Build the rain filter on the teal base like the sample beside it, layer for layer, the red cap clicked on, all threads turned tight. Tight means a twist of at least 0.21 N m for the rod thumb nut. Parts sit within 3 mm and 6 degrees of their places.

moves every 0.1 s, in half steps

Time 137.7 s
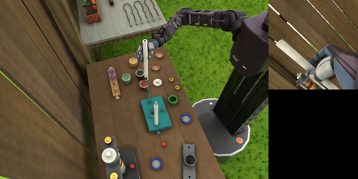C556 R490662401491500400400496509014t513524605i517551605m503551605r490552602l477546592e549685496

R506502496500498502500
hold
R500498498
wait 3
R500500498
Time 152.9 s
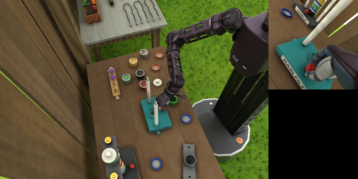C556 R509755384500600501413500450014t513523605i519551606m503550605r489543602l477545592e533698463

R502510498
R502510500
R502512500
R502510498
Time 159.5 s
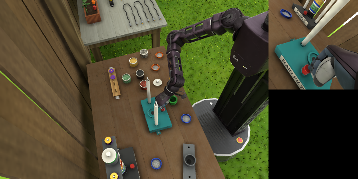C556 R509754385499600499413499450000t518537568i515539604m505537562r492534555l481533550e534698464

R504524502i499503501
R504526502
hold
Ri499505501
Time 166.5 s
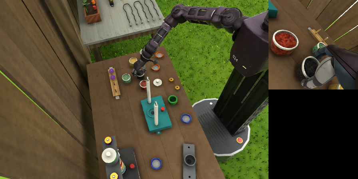C556 R476762457500600500409500459057t513503604i520572605m505572605r492534556l482533550e543678495

Rt500506500i500495500m500495500
Rt500501500i500499500m501500500
Rt500505500i500498500m500498500r500500499l500500499
Rt500510500i500496500m500496499r500500498l501500498
Rt501514500i499494500m500494499r500500497
R502496498l501500498
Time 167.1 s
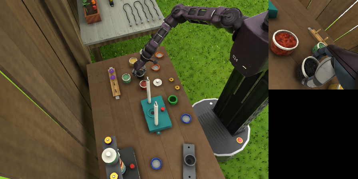C556 R477762457500600500409500459052t513505604i520570605m505570605r492534554l482533549e543678495

R504484498t501514499i499493499m500493499r500500498l501500498
R508470498r500500498
R522464496r500500498l500500498
R542466494r500500498l500500498
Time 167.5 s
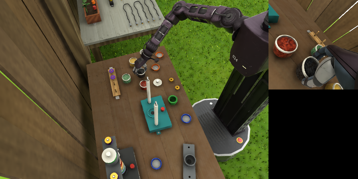C556 R478758457500600500409500459052t513506604i520570605m505570605r492533552l483533547e545675497

R568474491
R588478487r500500498l500500498
R600480485
R602482485
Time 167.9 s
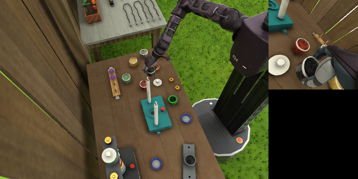C556 R498752454499600500409499459052t513506604i520570605m505570605r492533549l482533544e553670505

R600478485i500493500r500501498l500501499
R598476485
R596476485
R588480487
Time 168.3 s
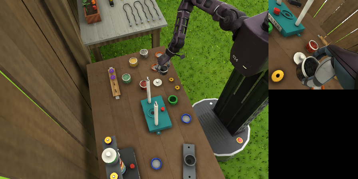C556 R518748452499600500409499459052t513506604i520570605m505570605r492534548l482534543e559663510

R568486489r499501499l500501499
R546490494
R522494496
hold
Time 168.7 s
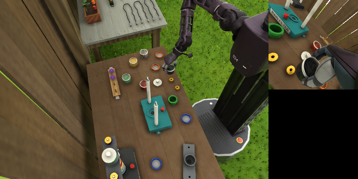C556 R526746451499600500409499459052t513506604i520570605m505570605r491535547l482535543e561659511

hold
R500500498
hold
hold
hold
R500500498
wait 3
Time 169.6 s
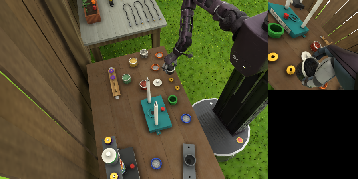C556 R526746451500600500409500459052t513506604i520570605m505570605r491535547l482535543e561660511

B500501504
B501503515
R500498498 B503506531
B504509547
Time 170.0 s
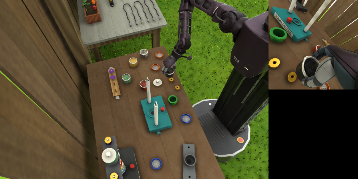C556 R525746445500600500411500455052t513506604i520570605m505570605r491535547l482535543e556660506

B504511558
B505512565
B505513568
B505513567
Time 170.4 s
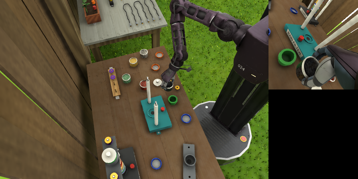C556 R520746415500600500423500437052t513506604i520570605m505570605r491535547l482535543e540660486

B505512561
B504510552
B503508539
B502505524
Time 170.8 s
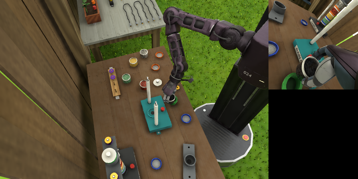C556 R521746395500600500433500426052t513506604i520570605m505570605r491535547l482535543e529660466

hold
hold
hold
hold
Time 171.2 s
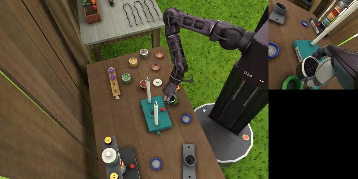C556 R521746395500600500433500426052t513506604i520570605m505570605r491535547l482535543e528660464

hold
R488490492500504500500
R472480486500510500500
R452478472500520500500
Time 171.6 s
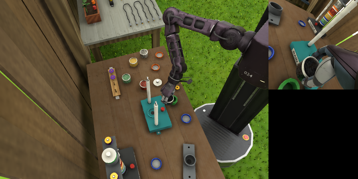C556 R517744393500600500429500429052t513506604i520570605m505570605r491535547l482535543e528659464

R438480457500526500500
R430490445500528500500
R429500441502528500500t502513500i499493500r500501500
R434514459502526502500
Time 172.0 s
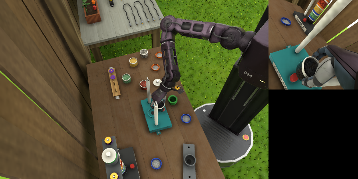C556 R502743382501600500417501445052t513505604i520570605m505570605r491535547l482535543e524667457

R440524479500524502500
R460530494500518502500
R478530500500510502500
R494520502
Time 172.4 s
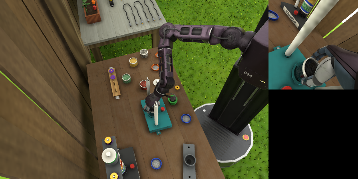C556 R494748381500600501411500454051t514506605i520569606m505570605r491536547l482535543e523674452

R500506500t499513499
R502498500500500500500
hold
hold
hold
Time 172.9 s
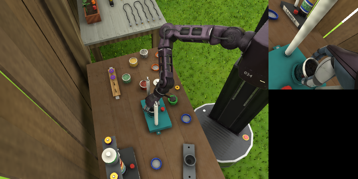C556 R494749381500600500411500454051t514506605i520569606m505570605r491536547l482535543e523675452

hold
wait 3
R500506496502500504500
R500514492504500508500
R502512492504500508500
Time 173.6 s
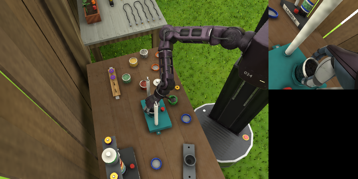C556 R494751380497600502411498454051t514506605i520569606m505570605r491536547l482535543e523676451

R502506496
R502508498t498513499i499495499
R502512498
R502512500
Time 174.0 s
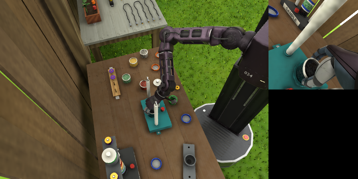C556 R494753380495600502411497454051t512505604i520568605m505569605r491536547l482535543e523678450

hold
R500508500
hold
hold
hold
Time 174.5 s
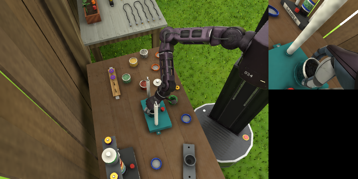C556 R494753380495600502411497454051t512505604i520568605m505569605r491536547l482535543e523679450

R500498500
R500492500
R500486500t501515499
R500482500
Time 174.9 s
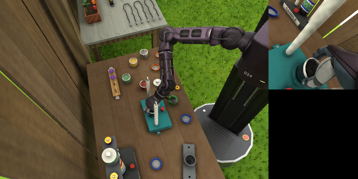C556 R494751380495600503411497454051t512505604i520568605m505570605r491536547l482535543e523678450

R502484498
R502490498
hold
hold
hold
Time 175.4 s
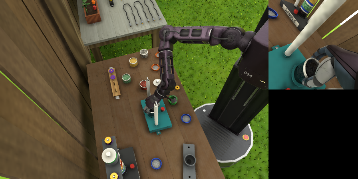C556 R494750380496600503411497454051t512506604i520569605m505570605r491536547l482535543e523677451

R502500500502500498500
R504506498504500496500
R504510498506500494500
R504510498506500496500
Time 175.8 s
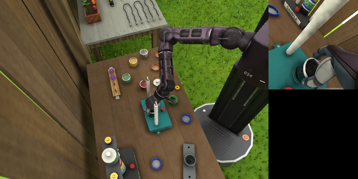C556 R494751380499600506411501454051t512506604i520569605m505570605r491536547l482535543e522677450

R502510498
R502510500
R502510500
R502508500
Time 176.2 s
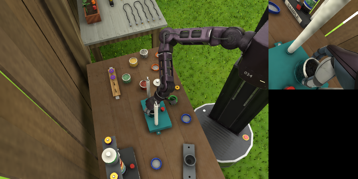C556 R494754380499600506411502454051t513506604i520569605m505570605r491536547l482535543e522679449

R502504498
hold
R502498500
Rt501513500
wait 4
Rt500507500i500497500m500496500
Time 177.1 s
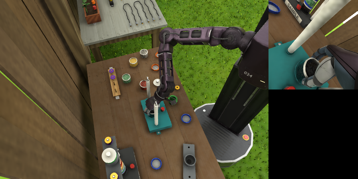C556 R494754380499600506411502454051t513506605i520569605m505570605r491536547l482535543e522679449

R500500498500502500500t500501500i500499500m500499500
Rt500498500i500502500m500502500
R502496498t500496500i500504500m500504500
R504482500t500491500i500512500m500510500r500500501l500500501
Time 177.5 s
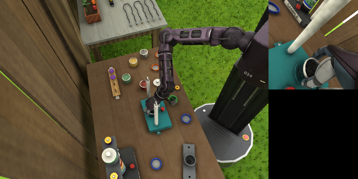C556 R494753380499600507411502455058t513502605i520572605m505574605r491536547l482535543e522679449

R506466500500498500500i500511500m500510500r500500503l500499503
R522456502t500496500m500506500r500499503l501498506
R544456502500496500500r500498505
R574464497498494500500r500500503l500500503
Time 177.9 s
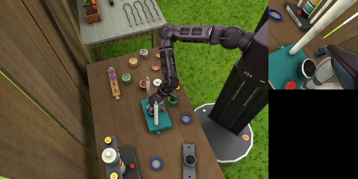C556 R501745380499600506412502453073t512496605i520582605m505581606r492534552l482533548e522675451

R592478491498494500500r500501503l500500502
R588494475498494498500r500500502
R572508455498494498500
R547522430
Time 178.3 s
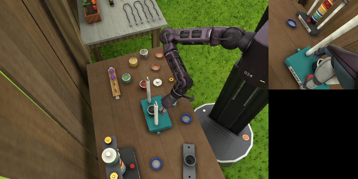C556 R517744374499600504414502449072t512496605i520582605m505581606r492534554l482533549e523679449

R525530410498500500500r500500501l500500501
R507532396r500500501e495566408
R489532392498502500500
R473528394496504500500r500499501
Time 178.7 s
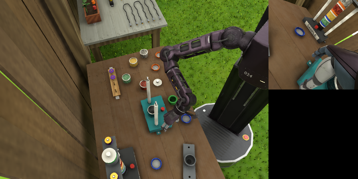C556 R517751352500600503413501450072t512496605i520582605m505581606r492534555l482533550e522694430

R463524400496506500500
R453520402498506500500
R447516402498506500500e505510410
R443514402496508500500e507504406
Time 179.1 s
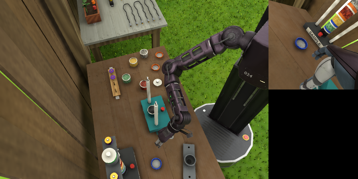C556 R507755331501600502411501454072t512496605i520582605m505581606r492534556l482533550e523699411

R443514402496508500500e515502404
R447516408498506500500e523500402
R455518416498504502500e527494404
R467522438498504502500
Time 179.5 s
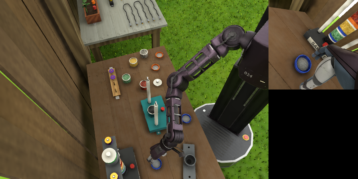C556 R497759312501600501409501458072t512497605i520582605m505581606r492534556l482533550e528699390

R480522464
R490514486
R498504498498500502500
hold
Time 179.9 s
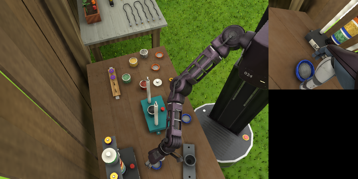C556 R495762309500600500409500459072t512496605i520582605m505581606r492534556l482533550e531699383

hold
R502514500
R502526498
R502526500
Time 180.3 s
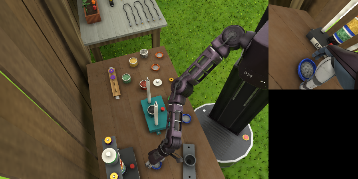C556 R495765309501600500409500459072t512496605i520582605m505581606r492534556l482533550e532700382

R502518500
R502510500
R502504500
hold
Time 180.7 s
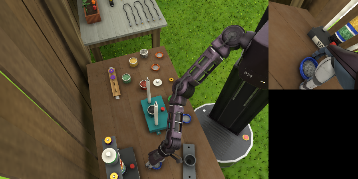C556 R494768309500600500409500459072t512496605i520582605m505581606r492534556l482533550e534701381

R502500500
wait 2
Rt500504500i500494500m500496500
hold
Rt500504500i500494500m500496500
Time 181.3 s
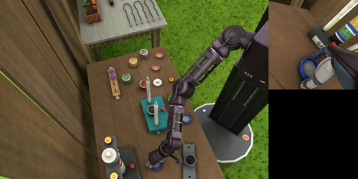C556 R494768309500600500409500459065t513500605i520576605m505578606r492534556l482533550e534701381

Rt500504500i500494500m500495500
Rt500504500i500494500m500495500
Rt500504500i500494500m500495500
Rt500504500i500495500m500495500
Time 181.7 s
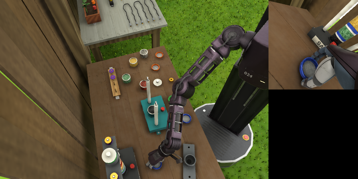C556 R494768309500600500409500459056t513503605i520571605m505572606r492534556l482533550e534701381

Rt500499500i500499500m500495500
Rm500495500
Rt500502500i500499500m500499499
Rt500509500i500496500m500499499r500500499l501500499
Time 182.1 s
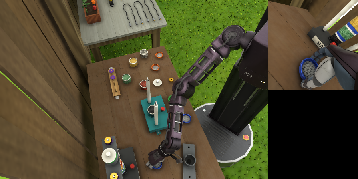C556 R494768309500600500409500459055t513502605i520570605m505569606r492534556l482533550e534701381

Rt501515500i499494500m500497499r500500497l501500498
R502496500i499494500m500495500
R504482502i499492499m500494499l501500498
R506470508m500493499r500500498l501500498
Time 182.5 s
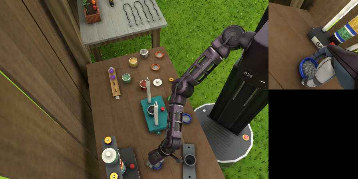C556 R495766309500600500409500459052t513505605i520570605m505570605r492533553l483533548e533700382

R516464524r500500498
R528464546t500513499i500493500m500494499r500500498l500500498
R541470568500498500500
R551474584500496500500r500500498l500500498e471500598
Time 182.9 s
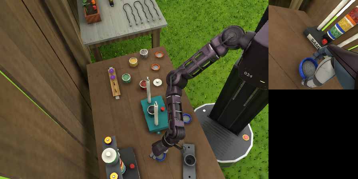C556 R501759320500600500409500458052t513505604i520569605m505569605r492533551l482533546e528701395

R555480592500496500500e475494598
R555484594500496500500
R553484594502496498500r500501498l500501499
R551480596502496498500
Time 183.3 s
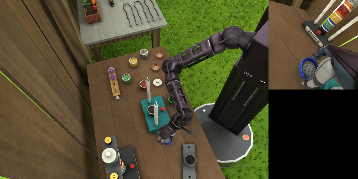C556 R512755340500600500411500455052t512505604i520569605m505569605r492534549l482533544e524700415

R547476598502496500500
R539474598500496500500
R525472600r500501499l500501499e493450592
R511472602
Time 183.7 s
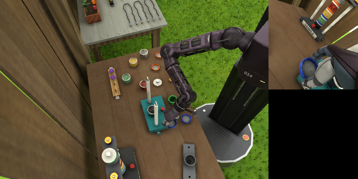C556 R518750358499600499412499453052t512505604i520569605m505569605r492534548l482534544e523693435

R491474596
R471474586
R447476566r499501499
R426478549
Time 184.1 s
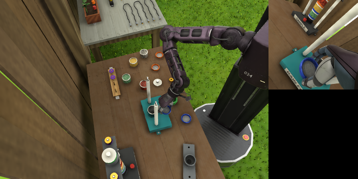C556 R512745377500600499412500453052t512505604i520569605m505569605r492535547l482535543e523678451

R414486529502502500500
R416496517
R438508507
R466516502
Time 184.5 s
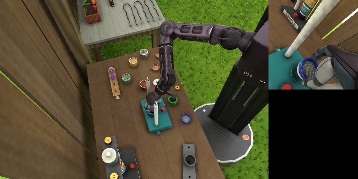C556 R495744381500600500411500454052t512505604i520569605m505569605r491536547l482535543e523672454

R488512498
hold
hold
hold
R500510498
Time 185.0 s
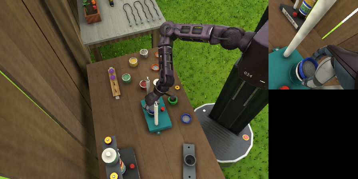C556 R494745381500600500411500454052t512505604i520569605m505569605r491536547l482535543e523673453

R498518498
R498520498
R500516498
R502512500
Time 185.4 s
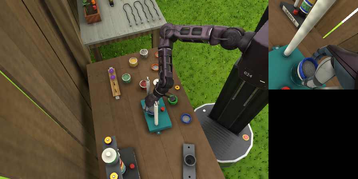C556 R493749381500600500411500454052t512505604i520569605m505569605r491536547l482535543e523675452

hold
R502502498
hold
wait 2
R502502500500502500500t501507500i500497500m500497500
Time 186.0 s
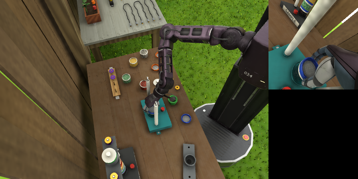C556 R494750381500600500411500454052t512504604i520569605m505569605r491536547l482535543e523676452

R502500500t500499500i500499500m500499500
Rt500498500i500502500m500502500
R500498498t500496500i500504500m500504500
R502482498t500492500i500512500m500513500r500500501l500500501
